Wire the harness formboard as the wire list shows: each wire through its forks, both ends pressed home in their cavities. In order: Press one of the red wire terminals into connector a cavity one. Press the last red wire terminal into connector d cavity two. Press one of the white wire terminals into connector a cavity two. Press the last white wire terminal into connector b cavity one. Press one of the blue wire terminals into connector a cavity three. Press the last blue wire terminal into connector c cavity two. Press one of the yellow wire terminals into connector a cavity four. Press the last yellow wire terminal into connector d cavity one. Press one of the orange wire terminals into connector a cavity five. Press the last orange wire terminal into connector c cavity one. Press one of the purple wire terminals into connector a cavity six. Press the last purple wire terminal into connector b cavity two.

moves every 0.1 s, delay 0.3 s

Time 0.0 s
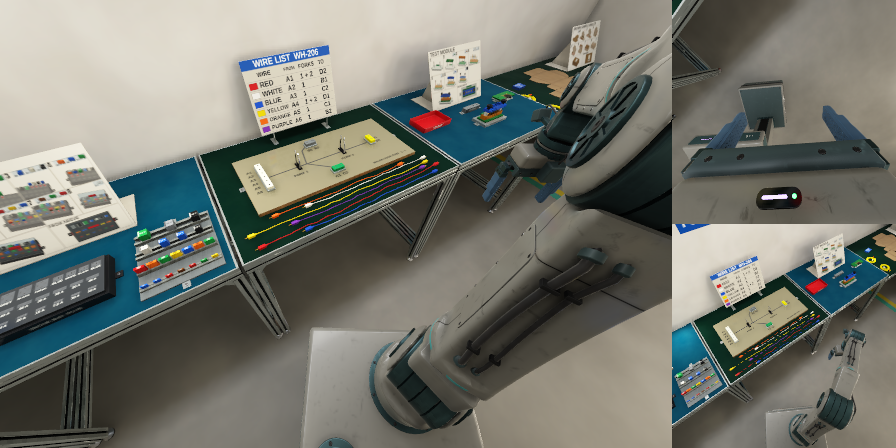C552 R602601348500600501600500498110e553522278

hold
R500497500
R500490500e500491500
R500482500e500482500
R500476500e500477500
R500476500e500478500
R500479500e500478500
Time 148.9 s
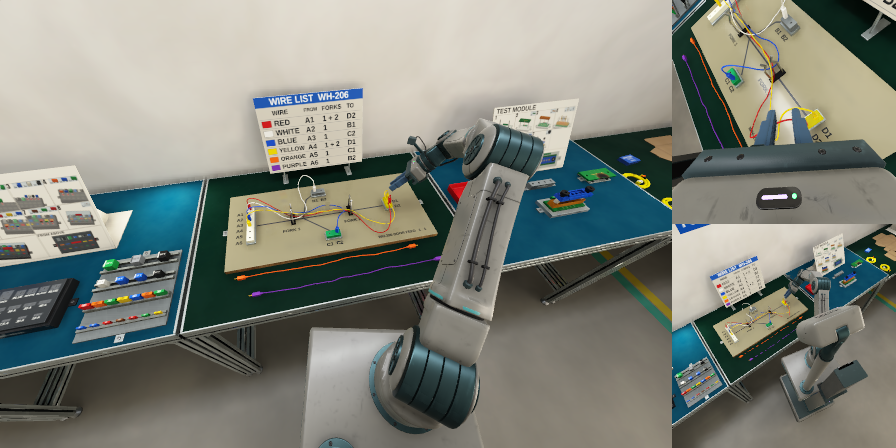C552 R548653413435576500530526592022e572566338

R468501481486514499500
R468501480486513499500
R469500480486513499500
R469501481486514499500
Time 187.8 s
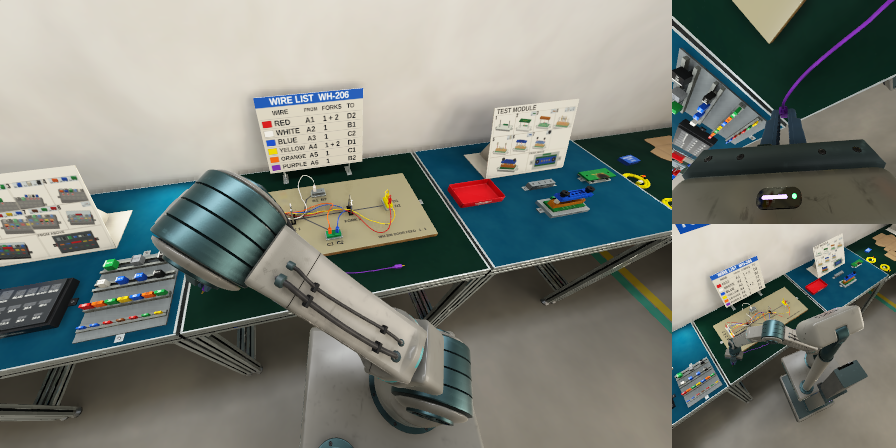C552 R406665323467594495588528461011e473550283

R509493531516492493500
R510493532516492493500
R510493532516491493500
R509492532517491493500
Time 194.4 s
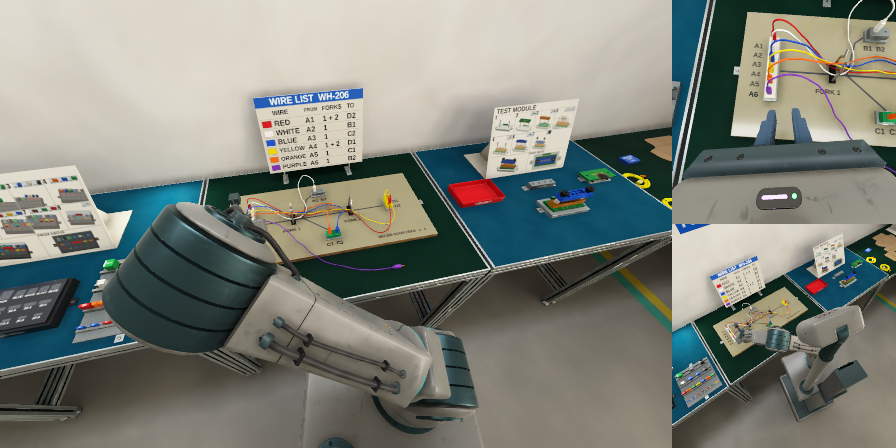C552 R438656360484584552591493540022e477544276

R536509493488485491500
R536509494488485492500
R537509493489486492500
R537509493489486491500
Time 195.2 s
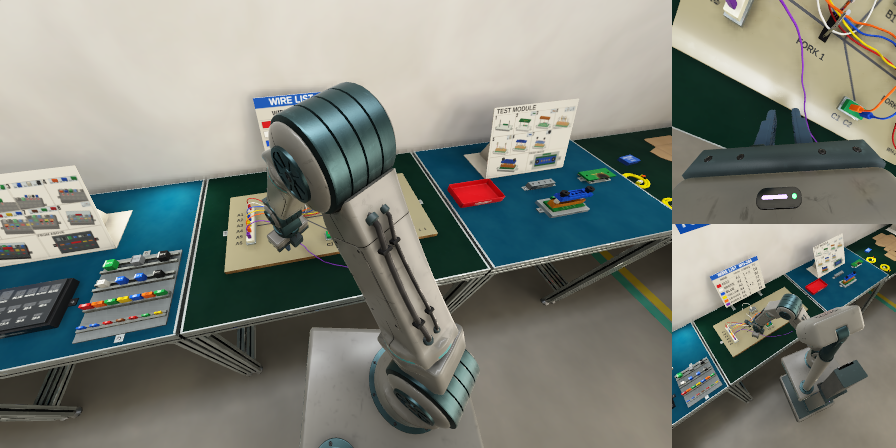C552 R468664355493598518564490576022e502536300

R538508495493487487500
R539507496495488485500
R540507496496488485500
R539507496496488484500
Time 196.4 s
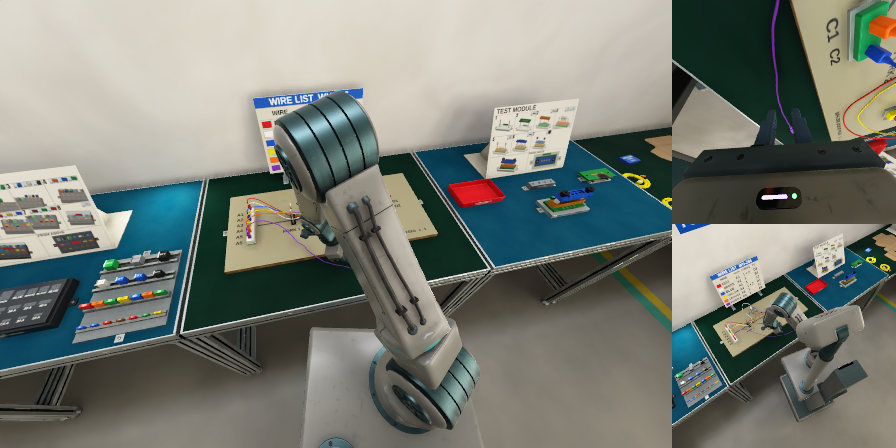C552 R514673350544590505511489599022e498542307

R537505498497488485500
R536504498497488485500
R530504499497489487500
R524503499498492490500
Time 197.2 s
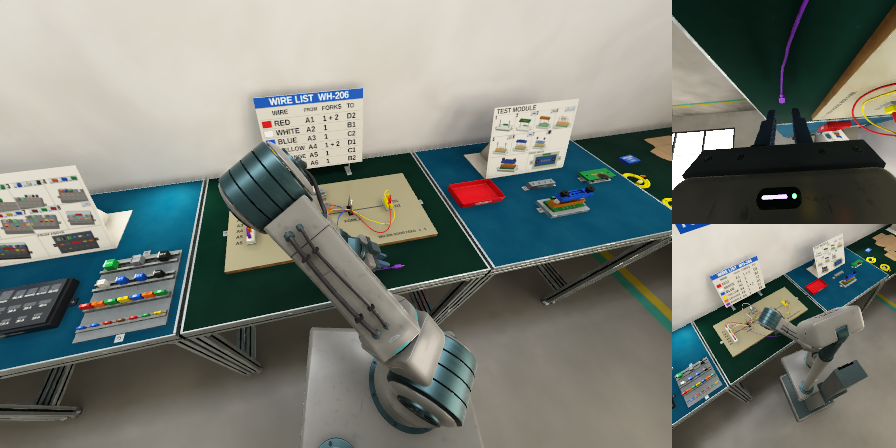C552 R542677349572567518476500597022e478558308

hold
R513511502500503500500
R525522504500506500500
R528525505
R522520504500502500497
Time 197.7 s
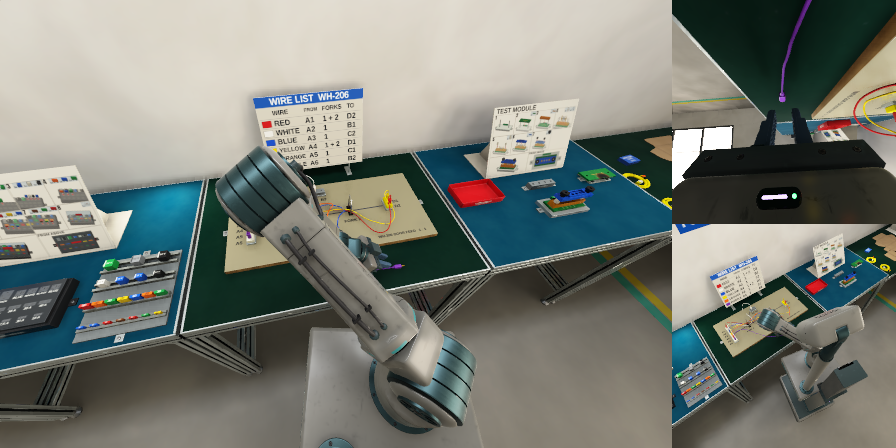C552 R542677349572567518476499597022e477559308

R515513502
R509508501
R504504501
hold
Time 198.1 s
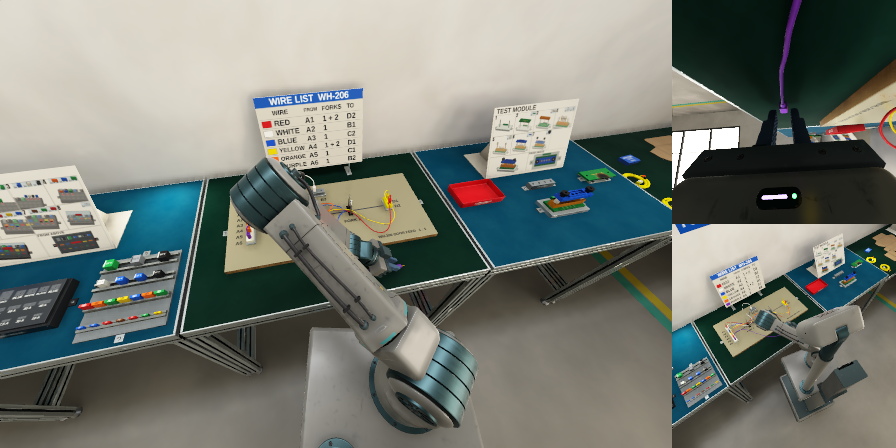C552 R553687351573567514482500598019e475571318

hold
R500500500500500500496
hold
hold
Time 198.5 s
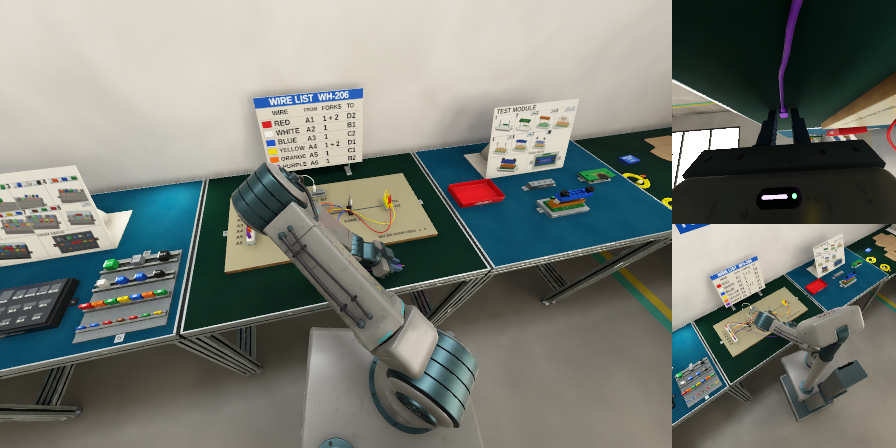C552 R554688351573567514482500598019e474573318

hold
R500499500500500501496
hold
R500500500500500500497
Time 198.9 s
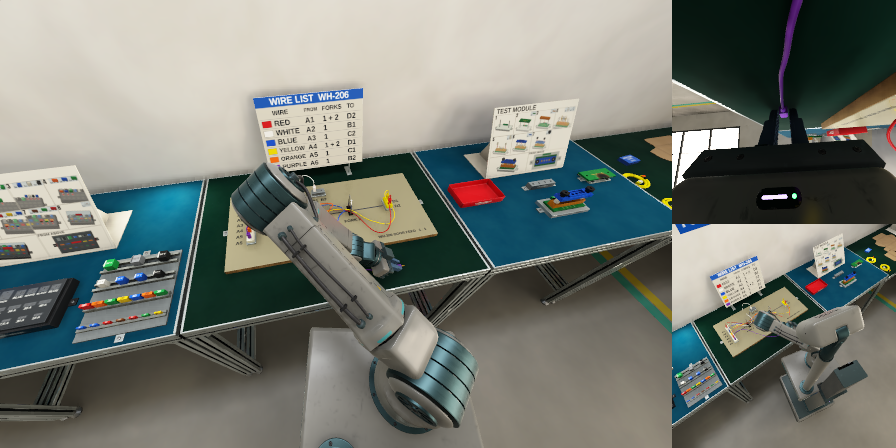C552 R554688351573567514482500598015e474573318

hold
R500500500
hold
R501500500500500500494
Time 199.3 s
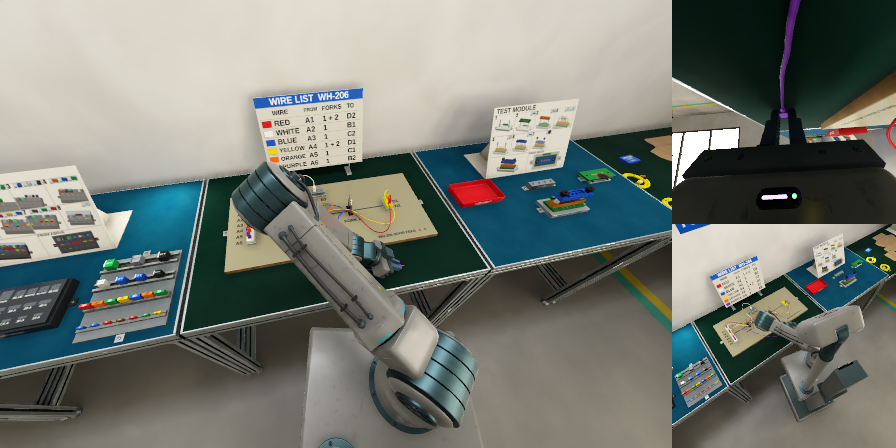C552 R554688351573567514482500598012e474573318

R500500500500500500494
R500500500500500500495
hold
hold
hold
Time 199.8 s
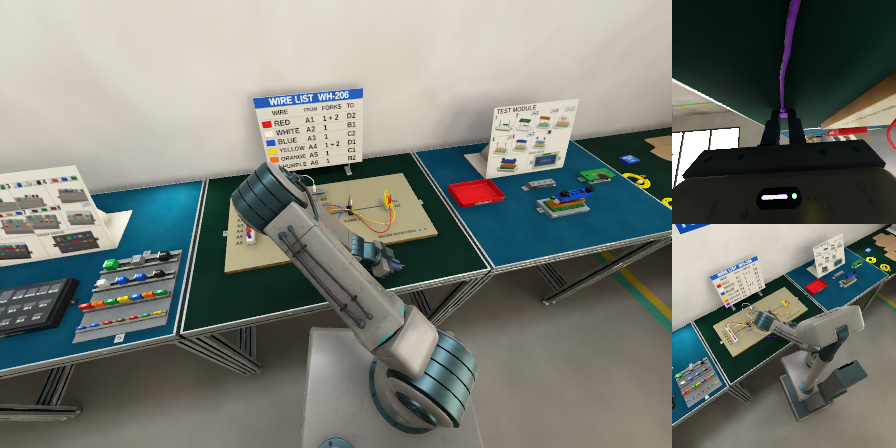C552 R554688351573567514482500598011e474573318

hold
R501493499501502501500
R501485499501505502500
R502472499502509505500
R503462499504512506500
R505453501505515508500
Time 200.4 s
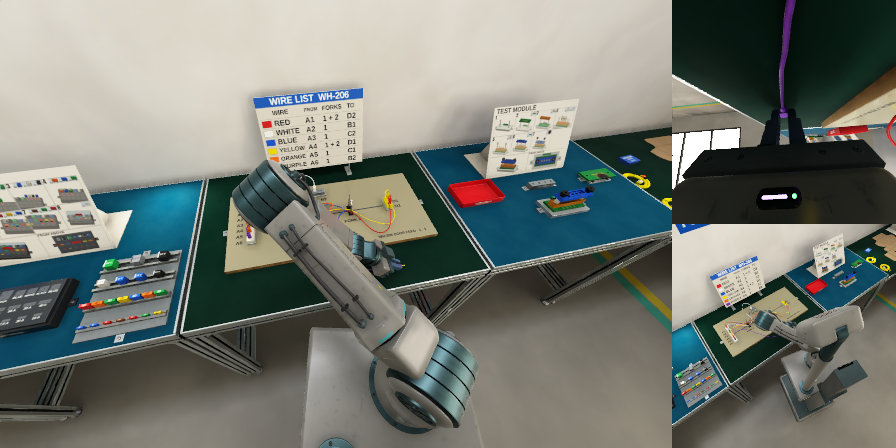C552 R554686351572568513484499599011e475572318

R505449504505516508500
R507448511504515510500
R507450515504513511500
R508451518505511513500
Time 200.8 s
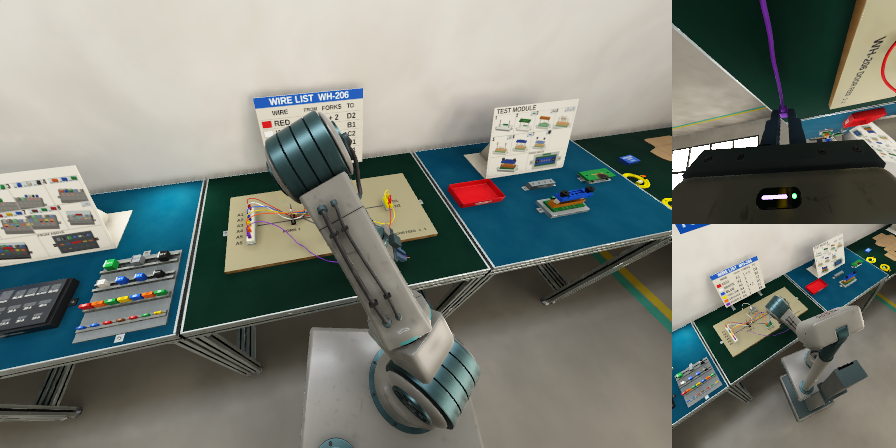C552 R555670351567574504502492600011e493551316

R507452520505508516500
R505457525506505518500
R503464531506503518500
R498474540506503518500
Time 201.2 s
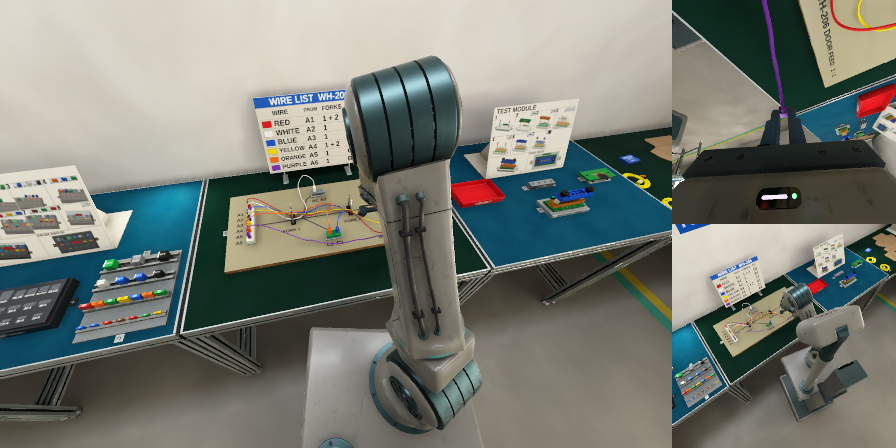C552 R558649358554584499521488597011e516533305

R494481547506503519500
R491488552506503519500
R490490555506503519500e510512528
R489492556507503519500
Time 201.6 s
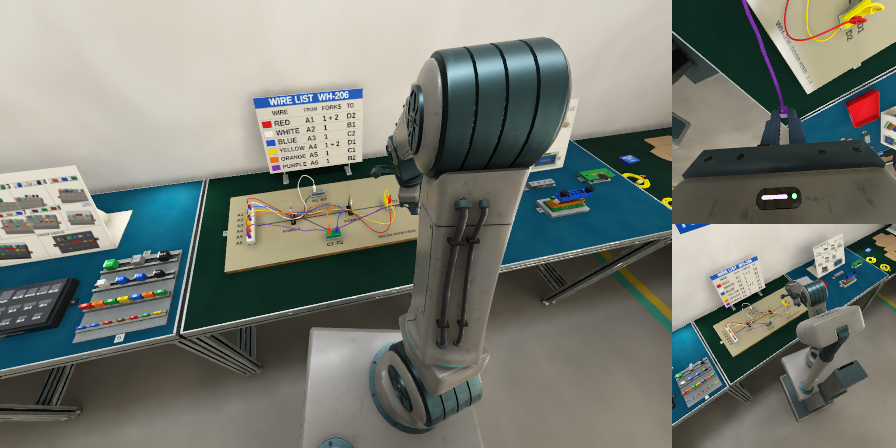C552 R558634374527596504530487595011e532528300

R488492556507503519500
R488492555507503519500
R488492556506503519500
R485495556506503519500
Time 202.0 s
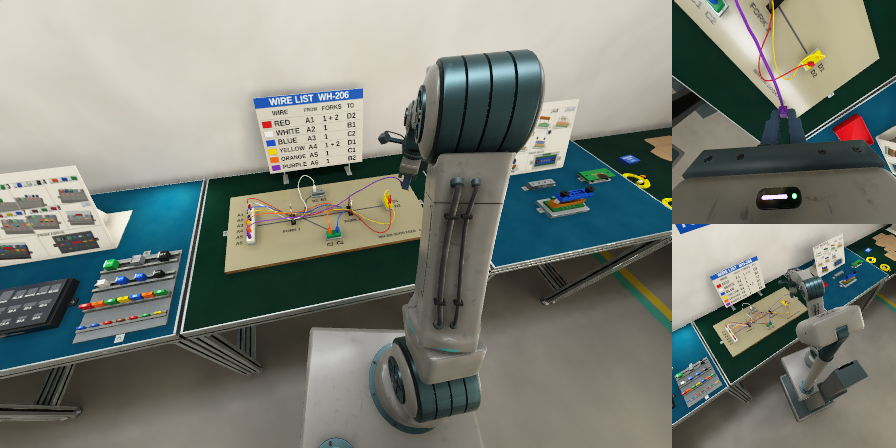C552 R554630394504599511536488593011e535532309

R482499556506503519500
R479503554507504519500
R476507554507504519500
R474509553506504519500
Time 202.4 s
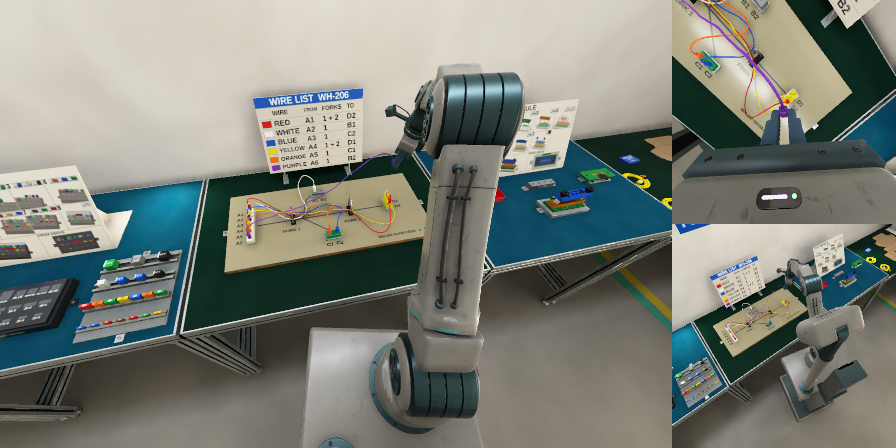C552 R546627419475595520543492590011e545544326

R474511552506503519500
R478515546506503516500
R484520538505503513500e506542526
R491528526503502509500
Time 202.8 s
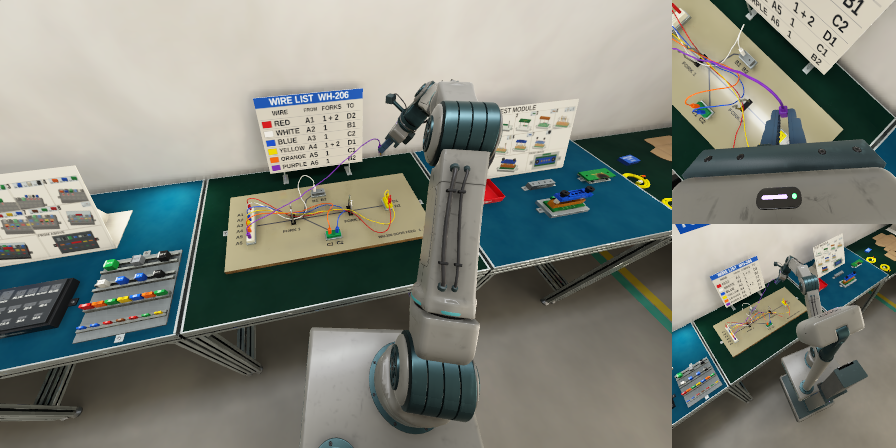C552 R538628438455585528548496588011e550555336

R497535516501501505500
R503539509
R506540505
R506540504
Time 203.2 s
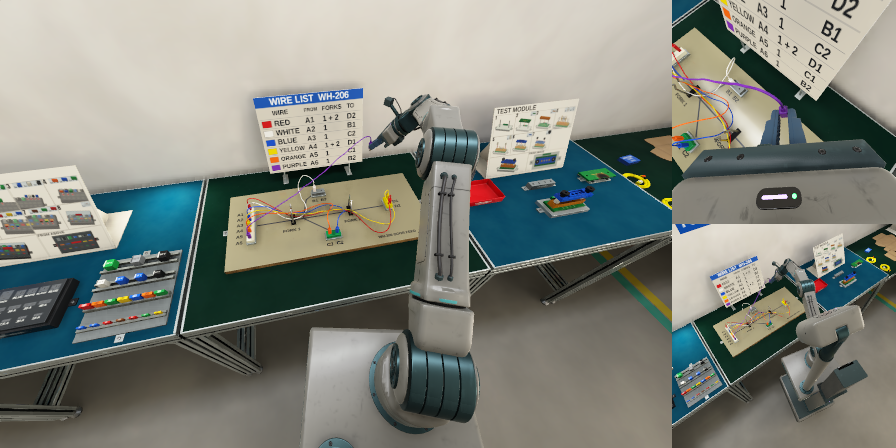C552 R532637452443575534551500586011e553572347

R505539504
R501534502500499500500
R496527499500497500500
R488517495500494500500
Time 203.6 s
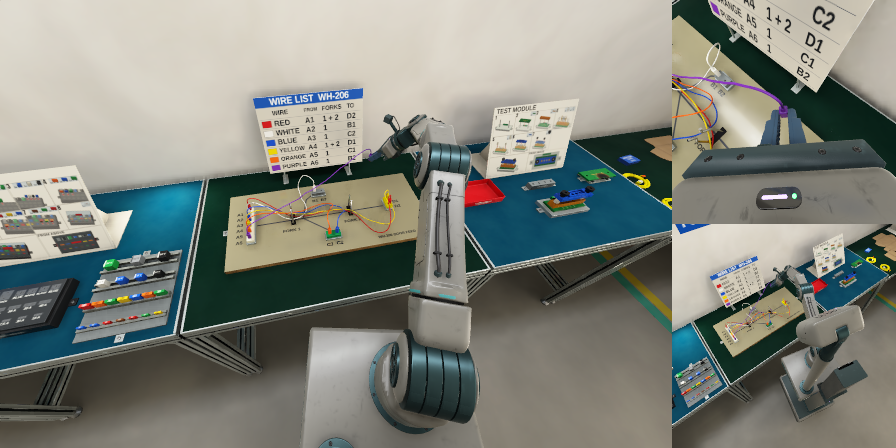C552 R534653455442574534551500586011e556583351

R482509493500493500500
R480503492501493500500
R483501493500494500500
R490500495500496500500
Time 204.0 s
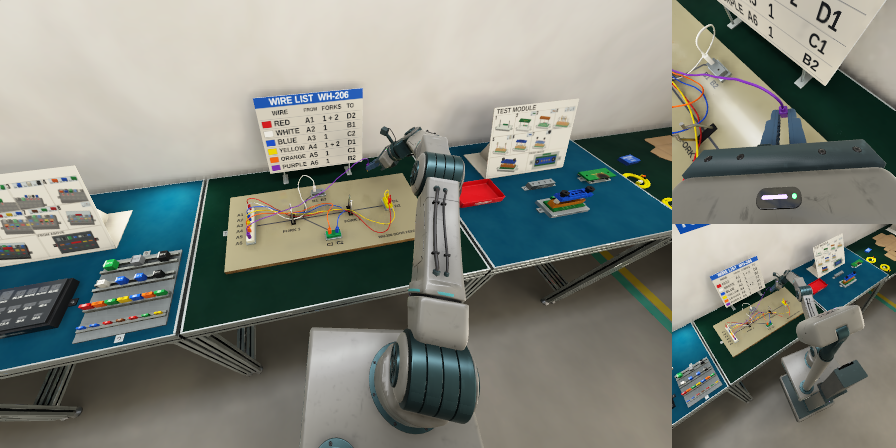C552 R532663454440574531546500589011e556590354

hold
hold
hold
hold
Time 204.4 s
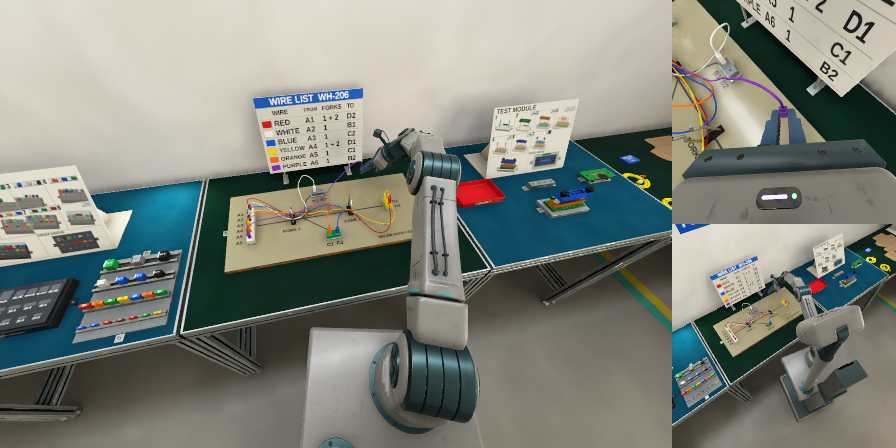C552 R526663452438574527540500592011e554590354

R497495498500499500500
R493488495500498500500
R487478491500495500500
R481472488500493500500
R473472487500492500500
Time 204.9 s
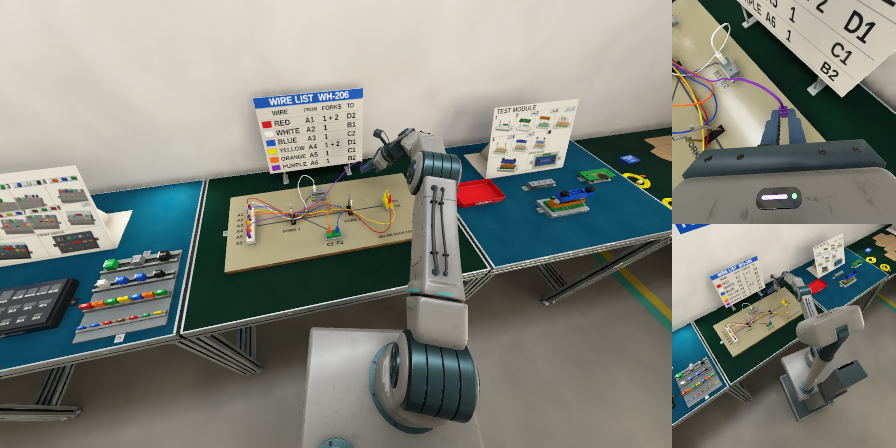C552 R526663451438574526539500592011e554589354

R465478487499491500500
R457488489499490500500
R453499491500490500500
R452510490500490500500e476507504
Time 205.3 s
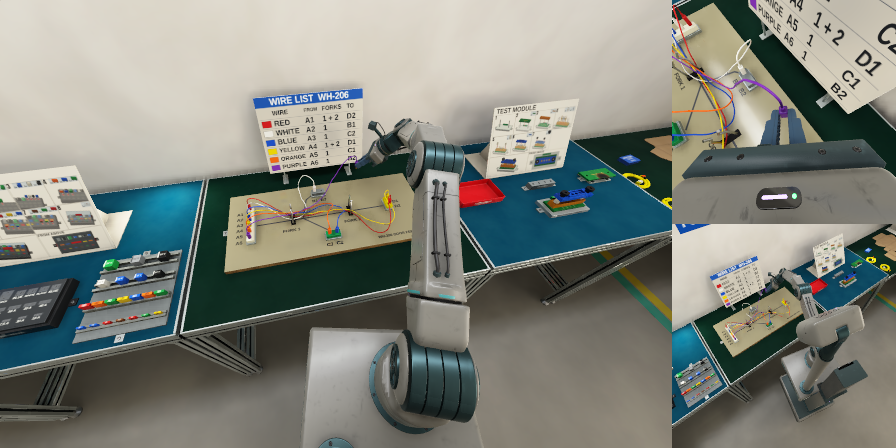C552 R518653447436574522531499595011e551581351

R455517490500491500500e476511505
R460524489500491500500
R467529489500492500500
R476529491500494501500
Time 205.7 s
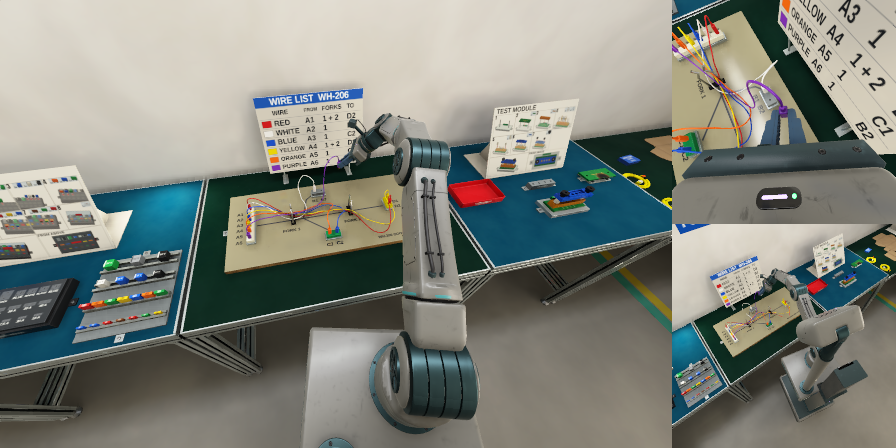C552 R500651442434574512518500598011e543581352

R484526493500495501500
R492520496
R497514498
R500506500
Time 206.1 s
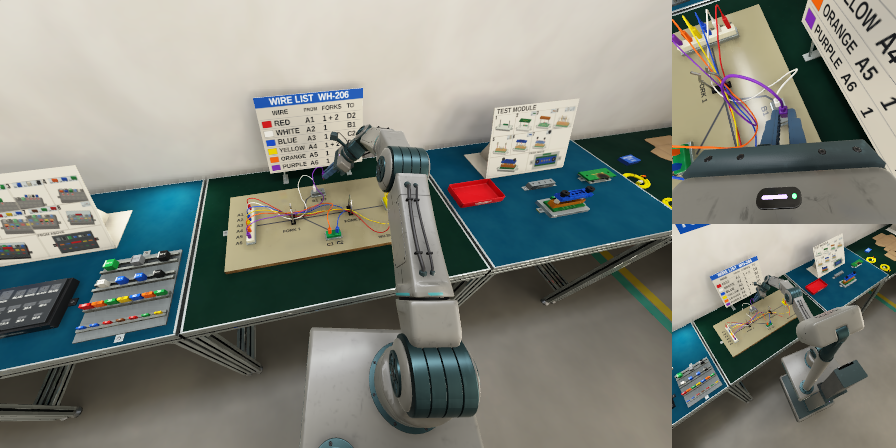C552 R486662438433574504507500600011e536587354

hold
hold
R500500500
hold
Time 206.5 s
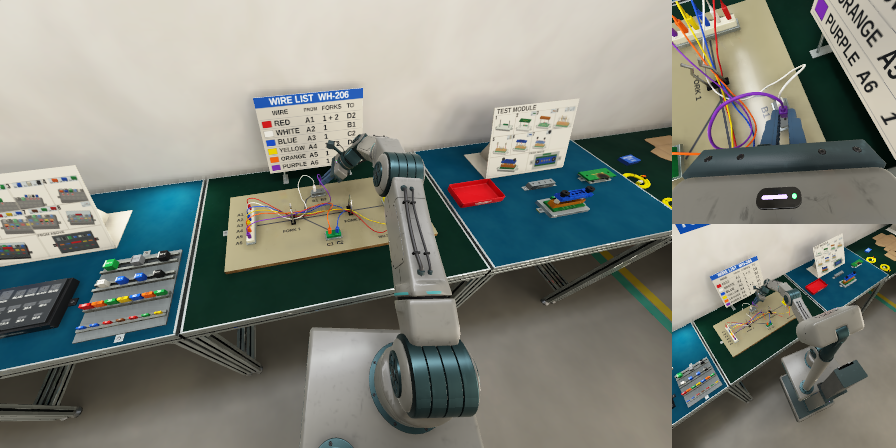C552 R484668437433574503504500600011e536591355

hold
R500505500
R500511499
R500513499
R500510500
R501509500
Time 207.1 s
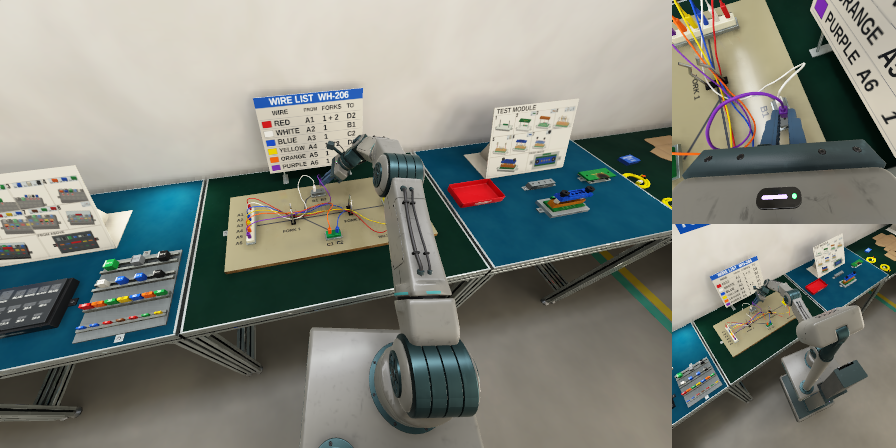C552 R484670437433574503504500600011e536592356

R500509500
hold
R500504500
R500503500
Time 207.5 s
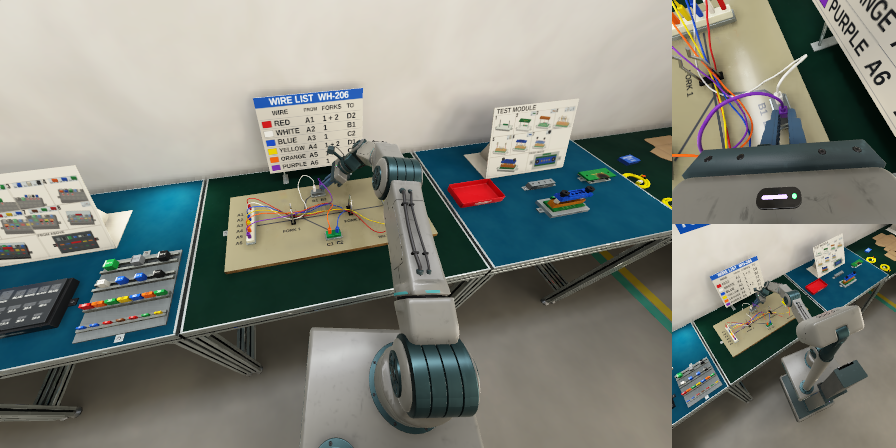C552 R484674437432574503504500600011e536595356

hold
R500503500
R500506500
R500510500
R500512500
R500514500
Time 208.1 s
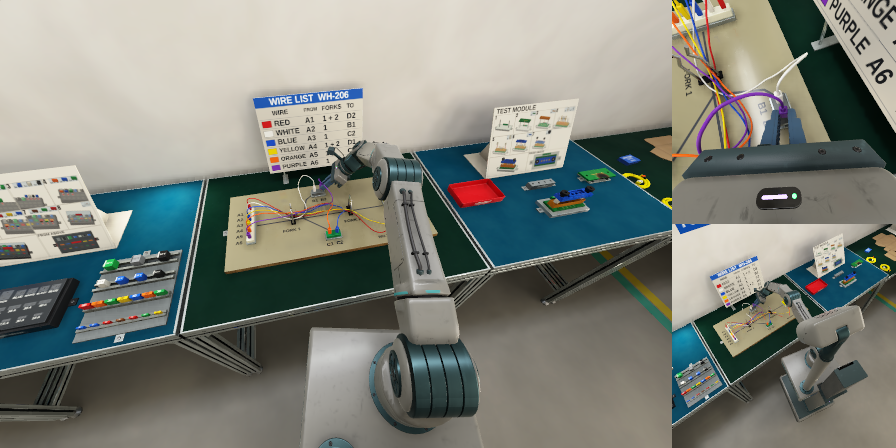C552 R484675437432574503504500600011e536595357

hold
hold
R500509500
hold
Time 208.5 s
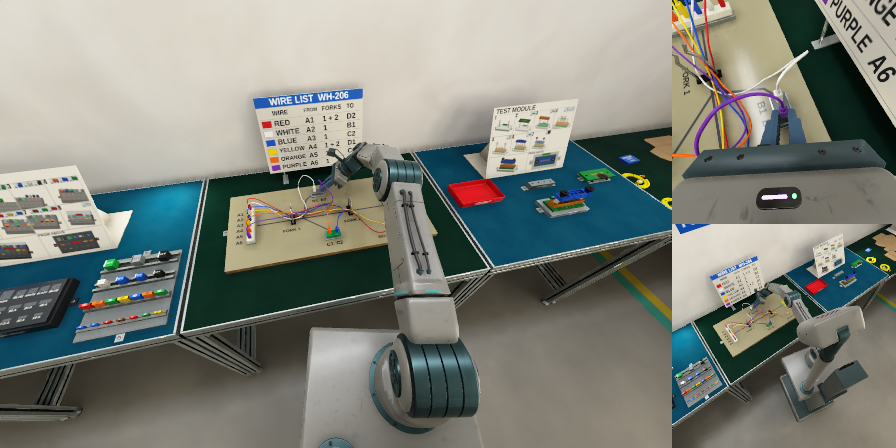C552 R484677437432573503504500600011e536597357

hold
R500504500
R500500500
R500499500
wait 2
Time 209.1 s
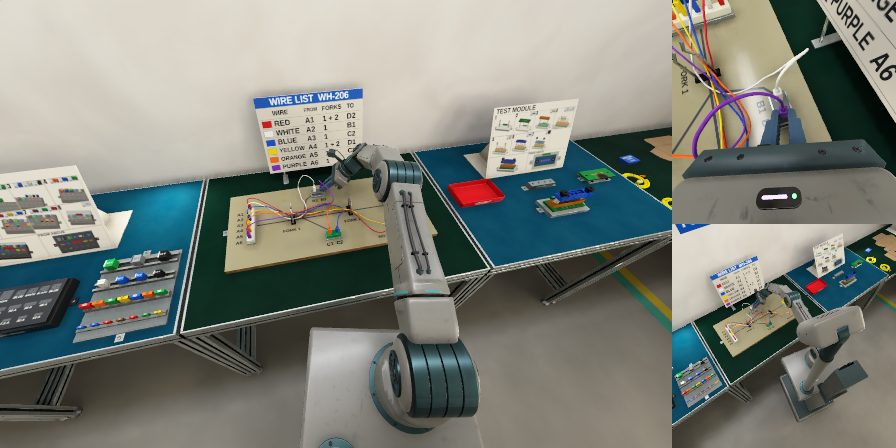C552 R484677437432573503504500600011e536597357

hold
R500498500500500500510
R500498500500500500504
hold
hold
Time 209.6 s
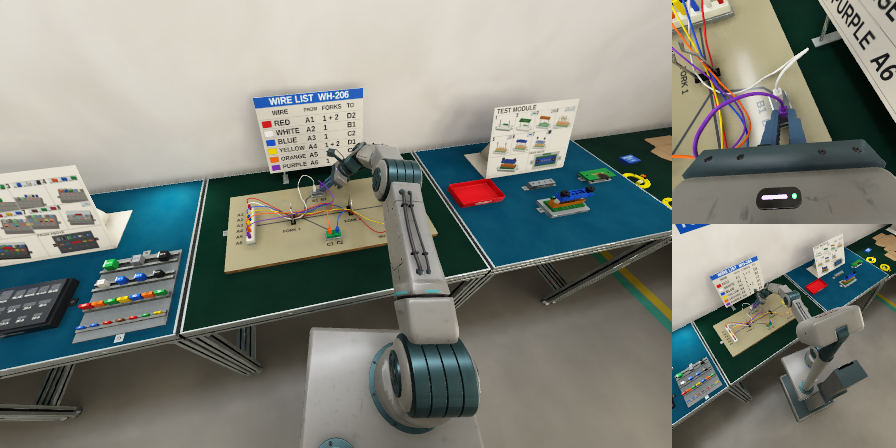C552 R484677437433574503504500600011e536596356

hold
hold
R504497500
R508492500500500500504
R514482499
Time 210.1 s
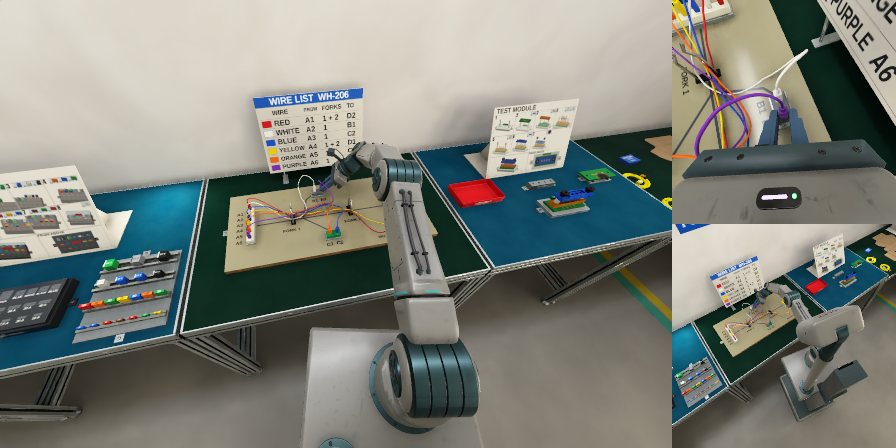C552 R484676437433574503504500600015e536596356

R518474499500500500509
R520464499
R521458498499500499519
R521452494e507466488
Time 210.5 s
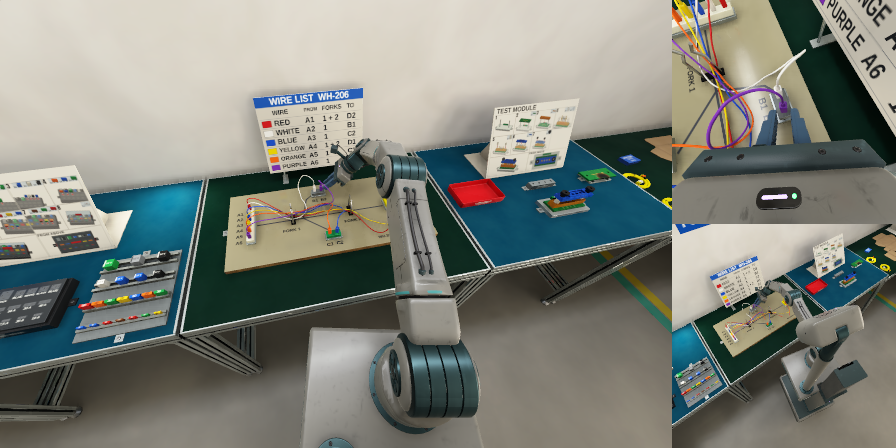C552 R488671437433574503504500600028e538593356

R521452489500500500513e508462485
R522453483
R523457480
R519463480500499501500
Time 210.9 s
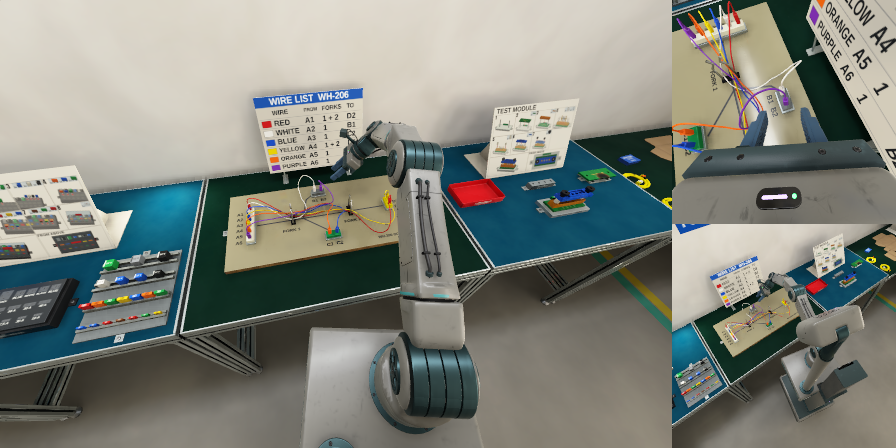C552 R496654435433574503504500600060e542582352

R515472483
R508484490
hold
R500500500
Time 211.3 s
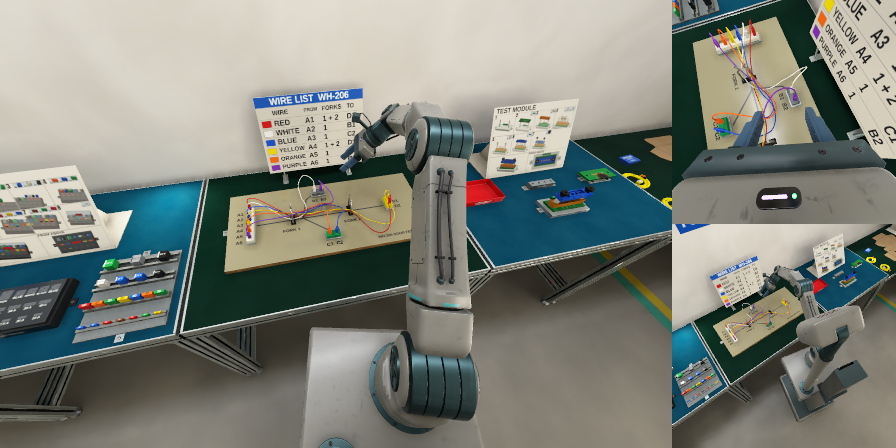C552 R505637428433574503504500600060e546566344

hold
hold
hold
hold
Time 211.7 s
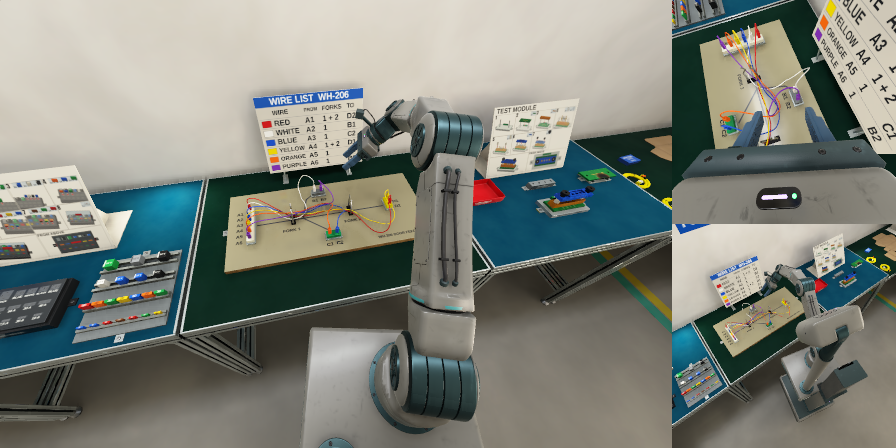C552 R506635426432574503504500600060e548562342

hold
hold
hold
hold
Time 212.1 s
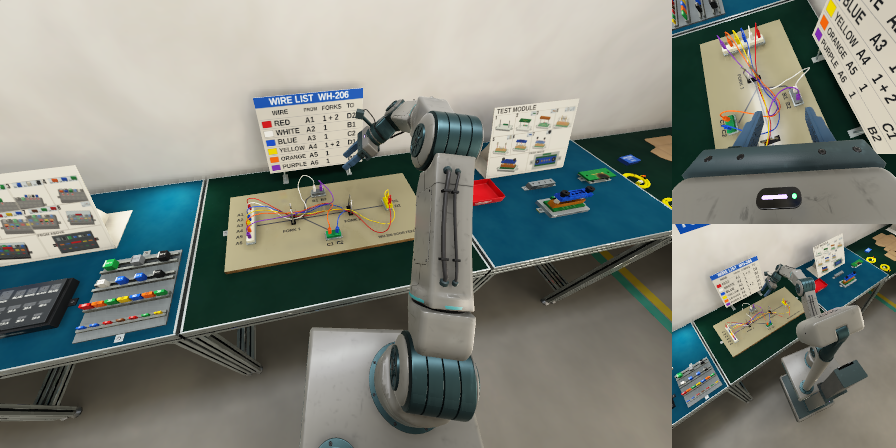C552 R506635426432574503504500600060e548562342

hold
hold
hold
hold
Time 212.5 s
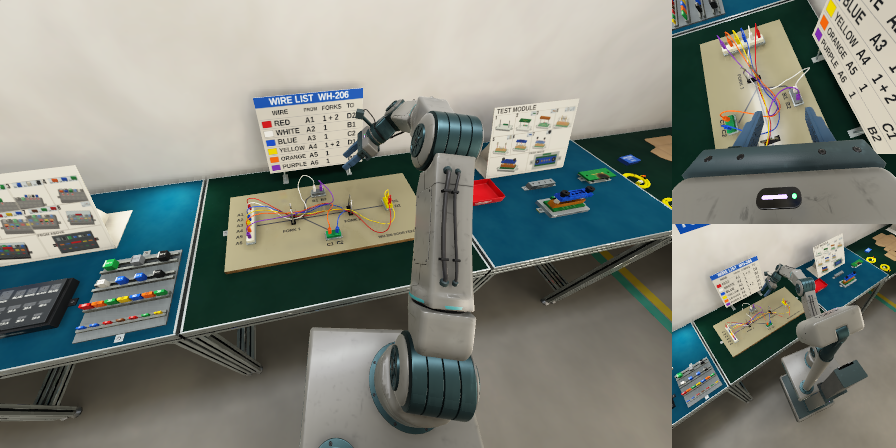C552 R506635426432574503504500600060e548562342

done
